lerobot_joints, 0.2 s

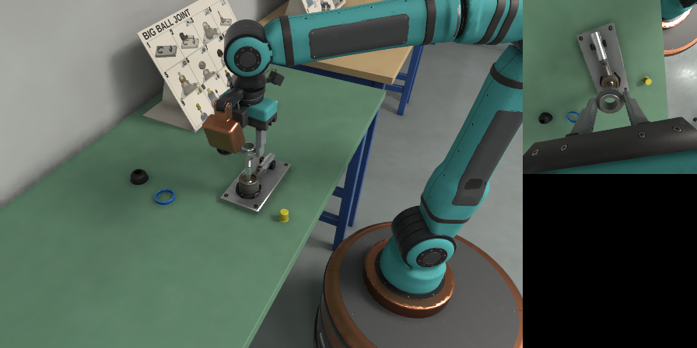R joints -37 -12 111 0 81 -57, 437 285 965, 0 0 -100, -100 -7 0, 46. Camera 12 867 1506, 42 -63 -65, -83 -56 1
{"j1.pos": -37.2, "j2.pos": -11.9, "j3.pos": 111.0, "j4.pos": -0.1, "j5.pos": 80.7, "j6.pos": -56.8, "grip.pos": 42}

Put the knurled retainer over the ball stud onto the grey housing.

{"j1.pos": -37.4, "j2.pos": -11.9, "j3.pos": 111.4, "j4.pos": 0.2, "j5.pos": 80.3, "j6.pos": -57.1, "grip.pos": 33}
